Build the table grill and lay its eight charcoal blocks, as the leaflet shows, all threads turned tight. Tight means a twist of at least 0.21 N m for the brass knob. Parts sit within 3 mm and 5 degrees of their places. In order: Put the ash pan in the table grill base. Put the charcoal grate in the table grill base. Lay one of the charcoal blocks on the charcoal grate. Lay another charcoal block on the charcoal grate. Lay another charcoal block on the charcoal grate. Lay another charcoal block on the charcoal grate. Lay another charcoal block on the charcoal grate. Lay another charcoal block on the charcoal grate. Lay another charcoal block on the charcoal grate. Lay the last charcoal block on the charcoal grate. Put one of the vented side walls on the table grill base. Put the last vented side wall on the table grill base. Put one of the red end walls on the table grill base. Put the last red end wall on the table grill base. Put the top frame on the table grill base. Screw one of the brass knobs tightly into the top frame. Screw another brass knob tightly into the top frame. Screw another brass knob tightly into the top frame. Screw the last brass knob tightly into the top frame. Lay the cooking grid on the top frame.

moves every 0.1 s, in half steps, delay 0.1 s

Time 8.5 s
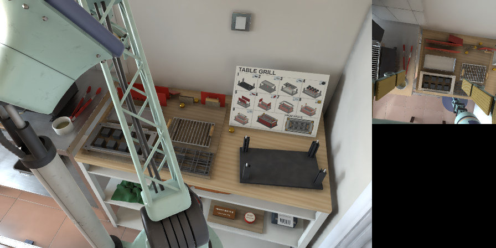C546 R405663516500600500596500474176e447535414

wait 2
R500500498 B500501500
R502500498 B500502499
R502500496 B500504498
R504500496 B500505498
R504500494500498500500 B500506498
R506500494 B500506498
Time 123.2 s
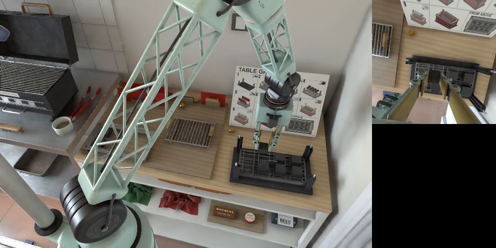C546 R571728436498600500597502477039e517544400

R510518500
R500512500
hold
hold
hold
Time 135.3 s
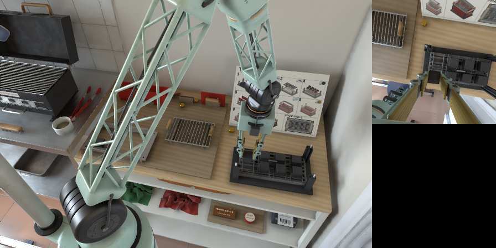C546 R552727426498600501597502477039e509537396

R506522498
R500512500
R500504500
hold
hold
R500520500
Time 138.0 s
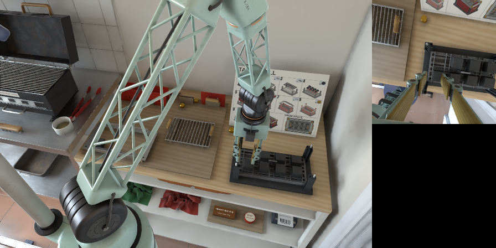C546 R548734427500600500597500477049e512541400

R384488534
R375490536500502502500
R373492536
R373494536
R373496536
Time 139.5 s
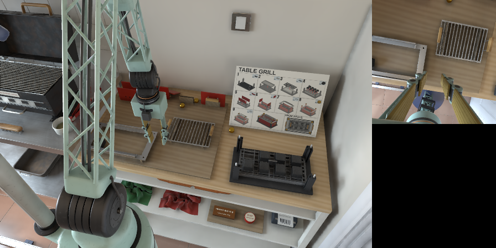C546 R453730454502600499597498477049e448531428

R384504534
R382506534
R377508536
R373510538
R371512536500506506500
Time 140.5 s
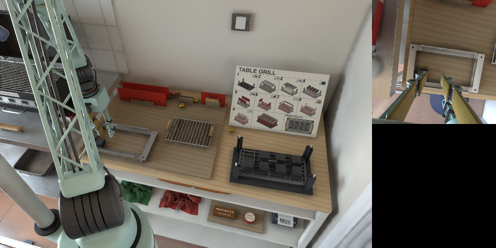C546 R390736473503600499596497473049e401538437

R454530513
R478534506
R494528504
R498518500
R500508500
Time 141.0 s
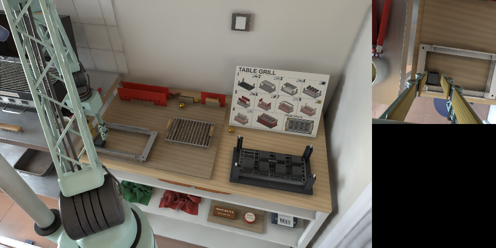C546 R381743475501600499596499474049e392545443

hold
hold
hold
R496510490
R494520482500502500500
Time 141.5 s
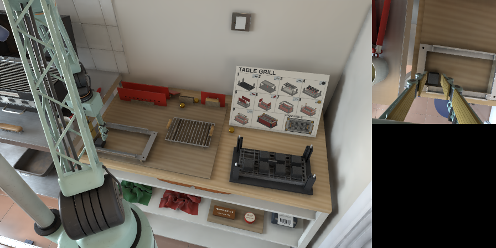C546 R381744475500600500596500474049e392546443

R494524484
R498522492
R500518498
R500514500
hold
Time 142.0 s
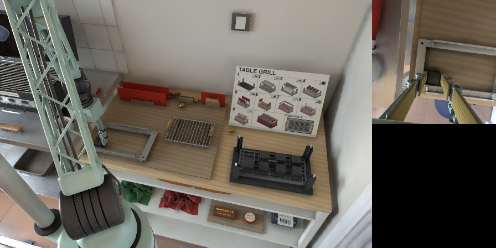C546 R380749472500600500596500473049e390550447

hold
hold
R500500500500500500484
hold
hold
hold
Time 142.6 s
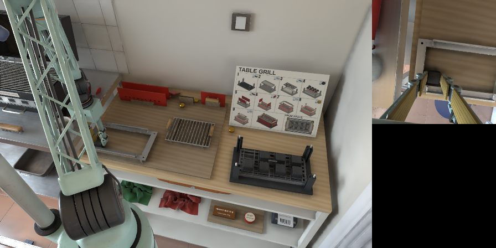C546 R380750472500600500596500473040e389550447

hold
hold
hold
R500500500500500500490
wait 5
R500480500
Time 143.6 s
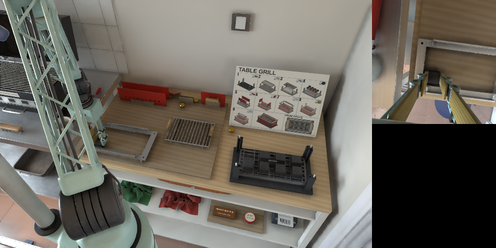C546 R380750472500600500596500473039e389550447

R500458502
R504444506
R510444514
R522430522
R538410527
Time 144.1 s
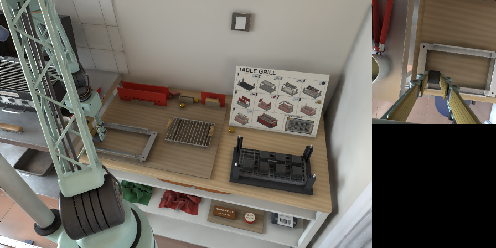C546 R381740474500600500596500473039e393542440

R560404525
R578406523
R592414517
R602422509
R610434506500498496500
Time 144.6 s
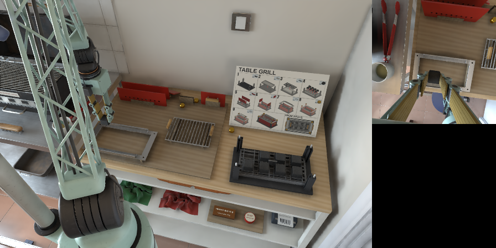C546 R398715480498600500596502473039e411528423

R616442502
R618450498
R622456494
R624464490
R626470488498500494500
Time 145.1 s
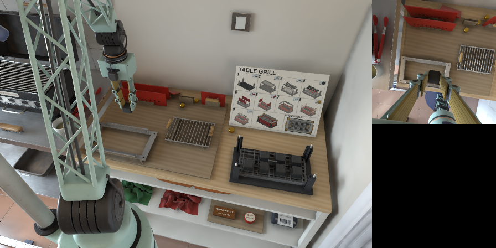C546 R428700480497600501597503474039e429520410

R626476484
R628480484498498494500
R628484482
R628488480
R626494476
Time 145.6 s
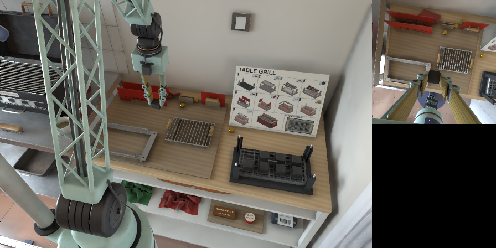C546 R461693476497600501597503475039e445517403

R628498474
R628504474
R628506472498498492500
R626512470
R626516468
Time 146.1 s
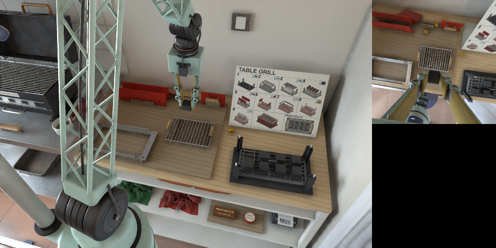C546 R494692470497600501597503476039e460519400

R626524466498500494500
R623528462
R621534460
R617540458498498494500
R613550456
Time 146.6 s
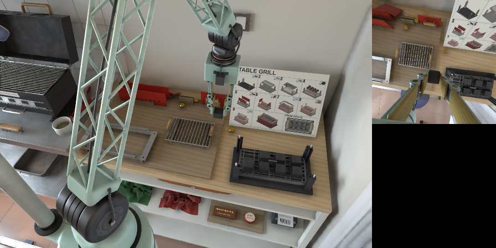C546 R527698461497600501597503476039e479524401

R605560451
R595572447
R579582445
R555586449
R531580454
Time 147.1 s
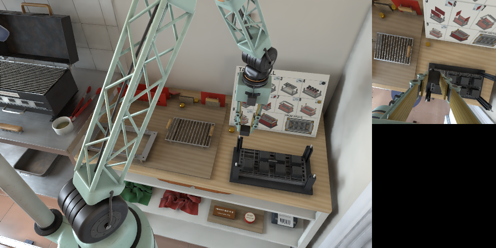C546 R553714448497600501597503477039e501535402

R512564464
R502550476
R498534486
R498522494
R500508498
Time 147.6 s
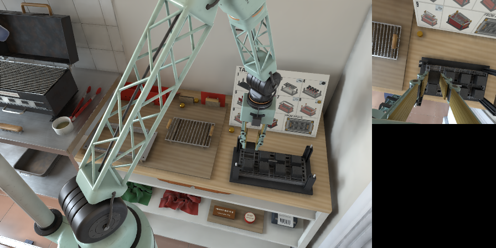C546 R557730440500600500597500477039e511542405

hold
hold
hold
R500520500
R498538500
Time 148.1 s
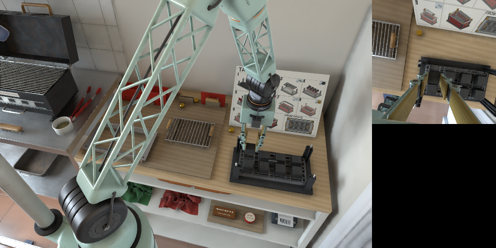C546 R557731440500600500597500477039e512543405

R500544500
R500532500
R500522500
R500518500
hold
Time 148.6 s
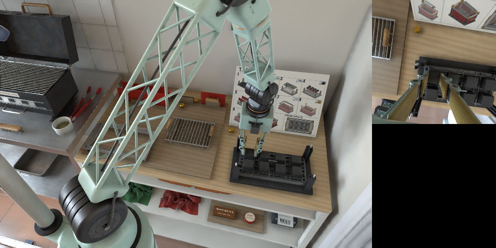C546 R557741440500600500597500477039e517549409

hold
hold
R500502500500500500510
hold
hold
hold
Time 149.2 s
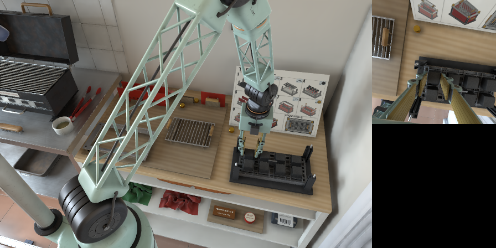C546 R557741440500600500597500477049e518550410

hold
hold
R500474500
R500450500
R496436502
R490444510500498500477
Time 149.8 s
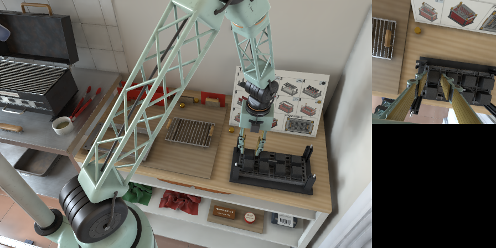C546 R557736440500600500597500477049e515546408

R468450528498490502500
R443456547498482502500
R421466567498474500500
R409470575500470500500
R407478579500466502500
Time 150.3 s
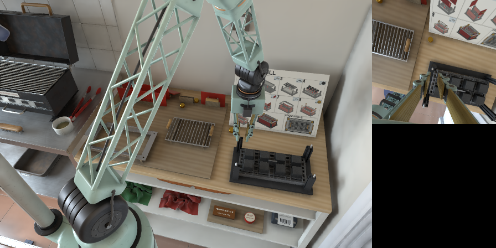C546 R546723449501600500599499489026e501537408

R407482581500464504500
R405486583502464504500
R405488581502464504500
R405492581502464504500
R405494583502464504500
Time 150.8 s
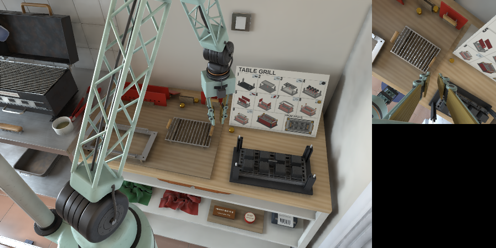C546 R521718470502600499598499521026e482535419

R405496581502464504500
R405496581504464504500
R405498581504462504500
R405498581502462504500
R405502583502464504500
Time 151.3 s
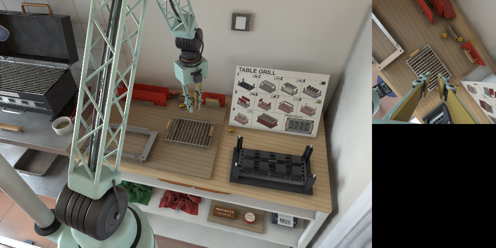C546 R495717491502600499585499552026e466536430

R403502583502464506500
R405502581504464506500
R407506583504464504500
R403506583504464504500
R403508583502466504500
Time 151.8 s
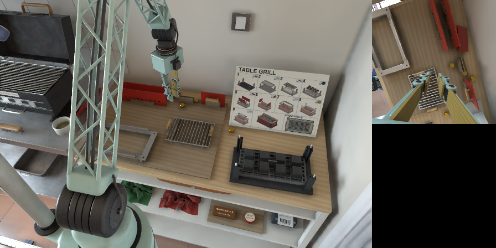C546 R470717513501600499563500578026e452541441

R405510583502466504500
R405514581504466504500
R409518577504470504500
R415520573504474504500
R429524563504480502500
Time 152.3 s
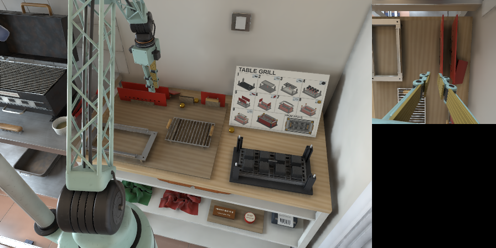C546 R444719533501600498537501593026e437550453

R445528549504486502500
R468530530
R486534514
R498528506
R500520502
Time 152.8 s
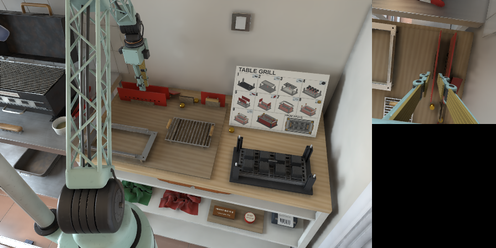C546 R432726544501600499526501596026e430558462

R502510500
hold
hold
hold
R490520504
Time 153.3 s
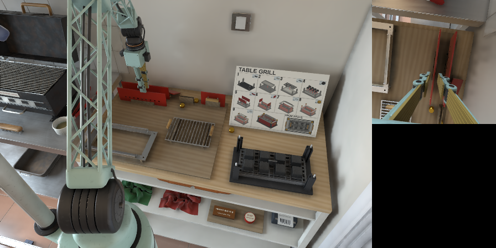C546 R432729544500600500527500596026e430559463

R480538506
R478546506
R482538504
R488528504
R492520504
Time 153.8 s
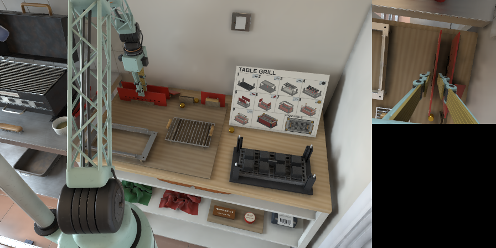C546 R428737545500600499527500596026e428565467

hold
hold
hold
R500500500500500502474
hold
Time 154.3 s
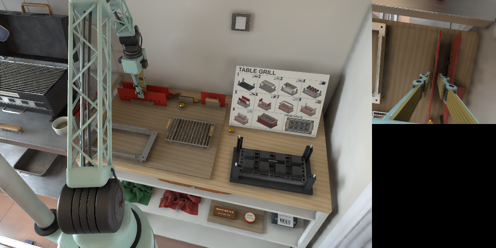C546 R427740546500600500527500596026e427566469

R500500500500500500500
hold
hold
hold
hold
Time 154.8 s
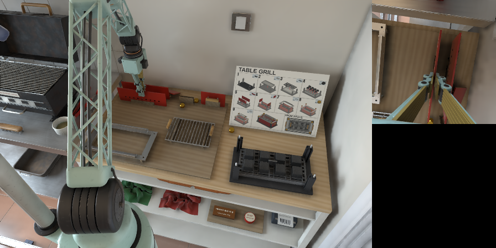C546 R427740546500600500526500596004e428566469

hold
R500476500
R500448498
R506422492
R516414486
R538418465
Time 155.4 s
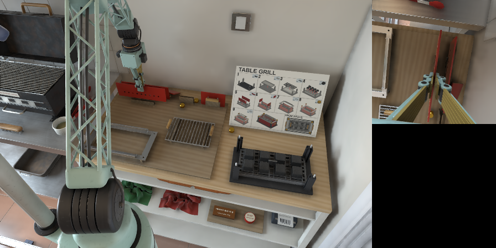C546 R428729545500600501526499596004e428560464

R563426443
R579440427
R585452421498500502500
R587464421
R589468417
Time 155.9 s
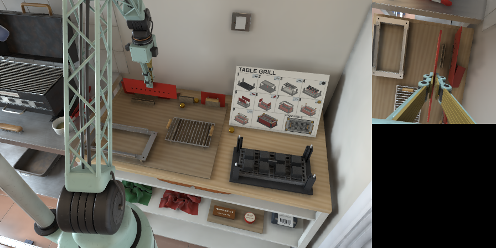C546 R446712528499600502526498596004e438544447

R589472417496498498500
R591476415
R591480415
R593482415
R593484415
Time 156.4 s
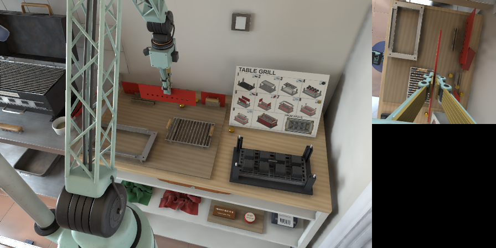C546 R470706506498600502525498597004e450533431

R593486415496500500500
R593486415
R593488415
R591490415
R591492415496498496500
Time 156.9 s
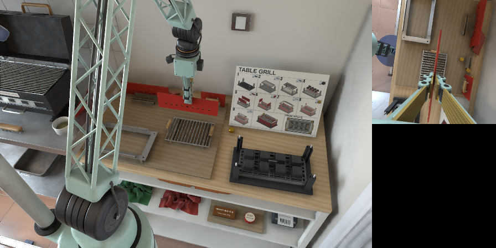C546 R494703484497600502525499597004e463527416

R593494415
R593496415
R593496415496500498500
R593496413
R593498413
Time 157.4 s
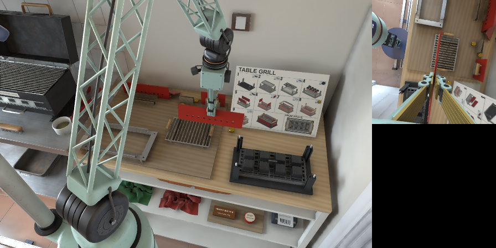C546 R519701461497600502524499597004e475524403

R593498413
R593500415496500498500
R595502413
R593506413
R593506413
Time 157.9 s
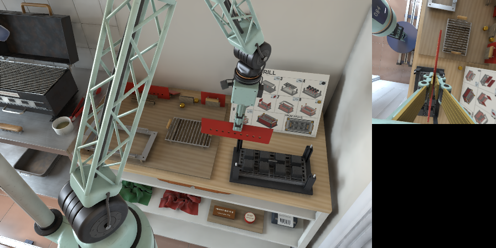C546 R543702439495600502524499597004e488524392

R595508415498498496500
R593510415
R589514419
R581516427
R567518439
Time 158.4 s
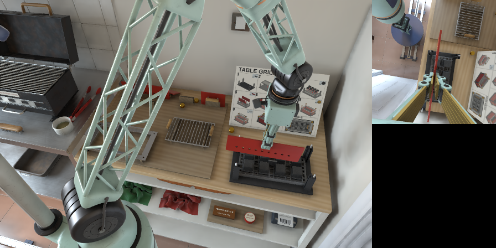C546 R567704417495600503523498597004e503528381

R551522453
R530526472
R514530488
R504526498
R500518500
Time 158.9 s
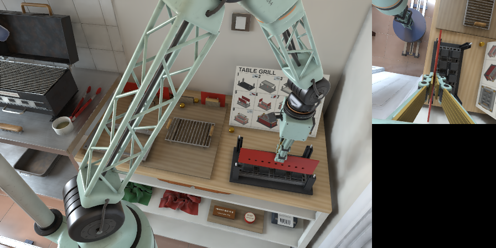C546 R576711408497600501523499597004e513533378

R500508500
hold
hold
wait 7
R500502502498500502500
R500506502
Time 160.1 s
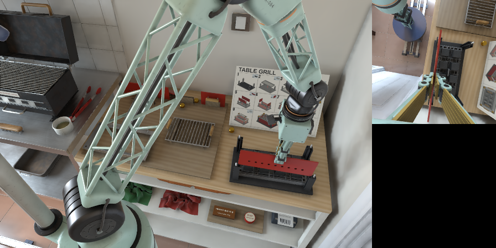C546 R576713408497600501523500597004e514534379

R500510502
R500508500
R500506500
R500504500
R502502498
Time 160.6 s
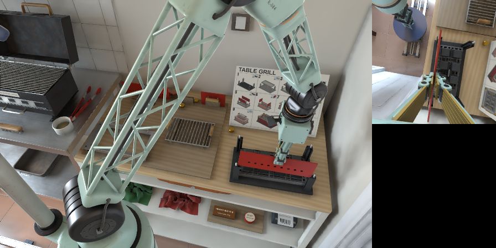C546 R576716409496600500523501597004e516536380

R504502498
R504502498
R502504500
R500504500498500498500
R500504500
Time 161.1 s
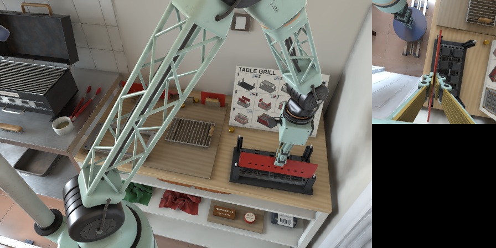C546 R577717408496600500523501597004e517536380

R498504502
R498504502500498498500
R496504502500500498500
R496502500500500498500
hold
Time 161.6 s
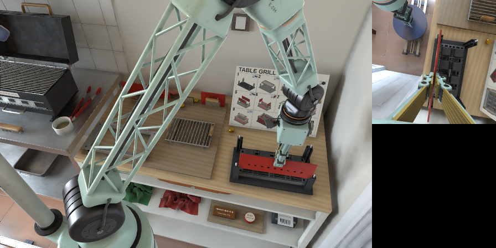C546 R576719409498600499522501597004e517537382

hold
hold
R500516500
R500534500
R500546500
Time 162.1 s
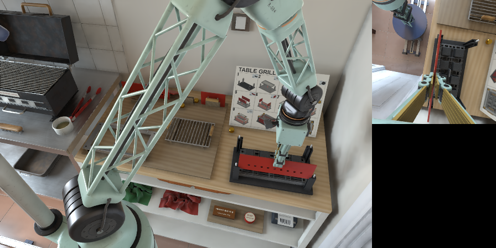C546 R576720409499600499522501597004e518537382

R498546500
R498544500
R498544500
R500538500500500500500
R500532500
